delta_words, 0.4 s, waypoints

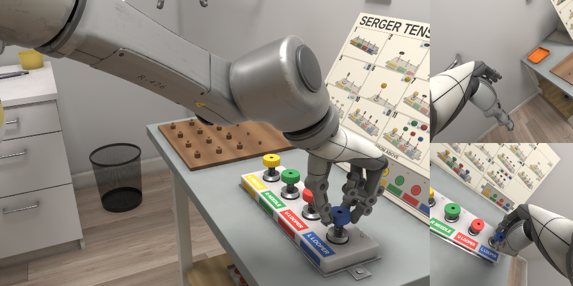R 156 334 498, -1 100 0, 93 1 36, 20, tips 16 33 134, 26 68 135, 6 70 135, -11 47 60. L -96 135 1251, 0 100 0, -97 0 -24, 104, tips 9 10 133, 25 -112 135, 6 -113 135, -11 -113 131. Base. Camera 1222, -2 41 91, 100 4 0

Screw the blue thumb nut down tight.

R right 0 cw 45 close 15t499515495i498491497m500492497r500499500 L near 1 tipaway 0 B500500500
